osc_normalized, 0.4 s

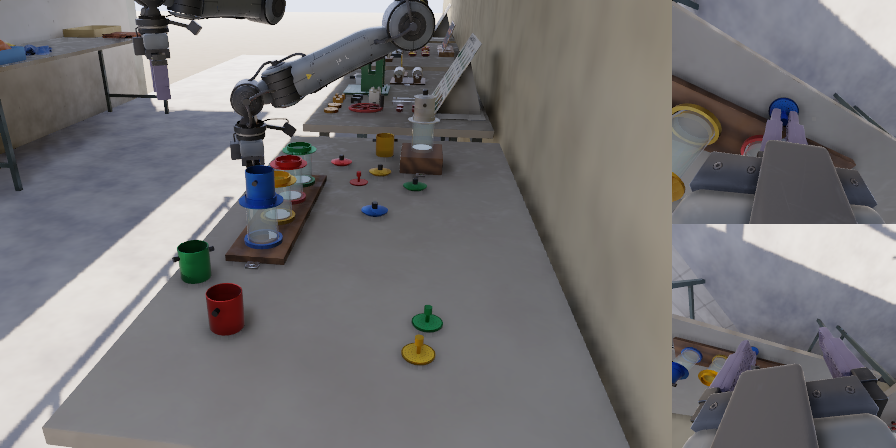R 463 6 241, 0 0 -100, 0 -100 0, 94. L 300 160 32, -1 0 -100, -17 -98 0, 11. Base. Camera 544 1311 469, -33 -85 -41, -93 36 0

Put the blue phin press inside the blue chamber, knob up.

[0.000, 0.000, 0.000, 0.000, 0.000, 0.000, -1.00, 0.001, -0.001, 0.171, 0.000, 0.000, 0.000, 0.84, 0.000, 0.000, 0.000]
